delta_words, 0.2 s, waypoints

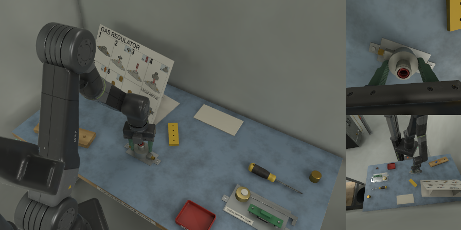R -121 968 725, 0 100 -1, 99 0 -14, 58. Base. Camera 1010, 0 73 68, 100 0 0

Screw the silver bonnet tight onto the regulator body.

R right 1 away 1 tipaway 0 open 13
